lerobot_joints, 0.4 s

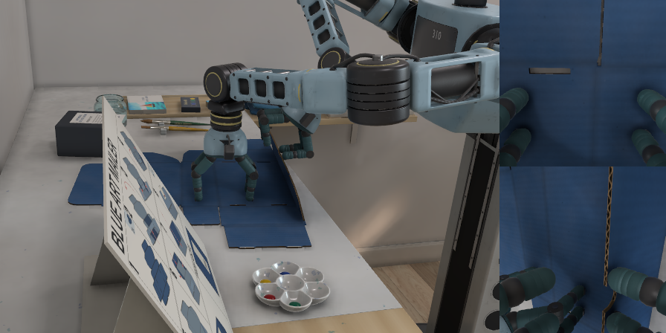R joints 118 4 -121 115 -112 66 118, 437 24 71, 58 0 -81, -81 0 -58, 33, tips 19 -25 110, 19 24 109, -19 25 110, -19 -25 110. L joints 85 23 -95 74 -93 82 52, 539 98 16, 0 0 -100, 100 0 0, 84, tips 18 50 131, 19 -50 131, -19 -52 131, -19 50 131. Torso joints 637. Base. Camera 623 1107 486, -12 -92 -38, -99 11 5
{"right_j1.pos": 117.6, "right_j2.pos": 3.8, "right_j3.pos": -120.7, "right_j4.pos": 115.3, "right_j5.pos": -112.2, "right_j6.pos": 66.0, "right_j7.pos": 118.2, "right_grip.pos": 29, "right_thumb_x.pos": 18.6, "right_thumb_y.pos": -25.1, "right_thumb_z.pos": 109.8, "right_index_x.pos": 18.6, "right_index_y.pos": 24.0, "right_index_z.pos": 108.9, "right_middle_x.pos": -18.6, "right_middle_y.pos": 24.6, "right_middle_z.pos": 109.6, "right_ring_x.pos": -18.6, "right_ring_y.pos": -24.9, "right_ring_z.pos": 109.8, "left_j1.pos": 84.9, "left_j2.pos": 22.7, "left_j3.pos": -95.2, "left_j4.pos": 74.0, "left_j5.pos": -92.6, "left_j6.pos": 81.9, "left_j7.pos": 51.8, "left_grip.pos": 75, "left_thumb_x.pos": 18.3, "left_thumb_y.pos": 50.0, "left_thumb_z.pos": 130.9, "left_index_x.pos": 18.6, "left_index_y.pos": -49.9, "left_index_z.pos": 130.8, "left_middle_x.pos": -18.6, "left_middle_y.pos": -51.9, "left_middle_z.pos": 130.7, "left_ring_x.pos": -18.6, "left_ring_y.pos": 50.0, "left_ring_z.pos": 130.8, "t1.pos": 637.5, "forward.pos": 0.0, "left.pos": 0.0, "turn_left.pos": 0.0}

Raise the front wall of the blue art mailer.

{"right_j1.pos": 114.5, "right_j2.pos": 3.3, "right_j3.pos": -123.2, "right_j4.pos": 109.7, "right_j5.pos": -114.4, "right_j6.pos": 63.2, "right_j7.pos": 115.4, "right_grip.pos": 31, "right_thumb_x.pos": 18.6, "right_thumb_y.pos": -25.0, "right_thumb_z.pos": 110.0, "right_index_x.pos": 18.6, "right_index_y.pos": 25.3, "right_index_z.pos": 110.1, "right_middle_x.pos": -18.6, "right_middle_y.pos": 25.0, "right_middle_z.pos": 110.6, "right_ring_x.pos": -18.6, "right_ring_y.pos": -25.2, "right_ring_z.pos": 110.1, "left_j1.pos": 83.5, "left_j2.pos": 22.5, "left_j3.pos": -95.9, "left_j4.pos": 73.3, "left_j5.pos": -93.2, "left_j6.pos": 80.3, "left_j7.pos": 51.5, "left_grip.pos": 78, "left_thumb_x.pos": 19.3, "left_thumb_y.pos": 49.0, "left_thumb_z.pos": 131.9, "left_index_x.pos": 18.6, "left_index_y.pos": -54.5, "left_index_z.pos": 131.2, "left_middle_x.pos": -18.6, "left_middle_y.pos": -47.4, "left_middle_z.pos": 131.5, "left_ring_x.pos": -18.6, "left_ring_y.pos": 49.5, "left_ring_z.pos": 131.3, "t1.pos": 636.2, "forward.pos": 0.0, "left.pos": 0.1, "turn_left.pos": 0.0}
